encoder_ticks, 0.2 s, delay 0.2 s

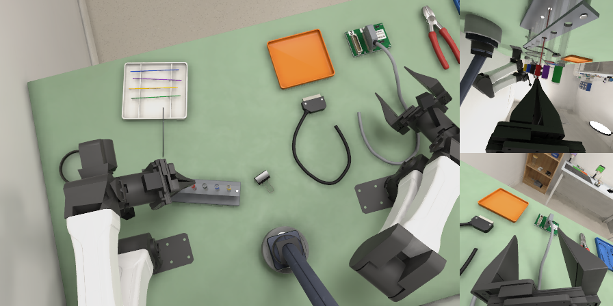R joints -55 -62 172 26 33 107, 275 -317 118, 91 17 -39, 36 -78 50, 75. L joints 3 -38 140 71 25 -82, 180 159 136, 1 -91 -42, 100 1 -1, 1. Camera 50 108 934, 21 -5 -98, -27 -96 0
1426,1339,4002,2341,2423,3261,75,2078,1618,3637,2861,2336,1113,1

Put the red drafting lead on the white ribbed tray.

1426,1339,4002,2341,2423,3261,75,2078,1621,3598,2897,2336,1122,0
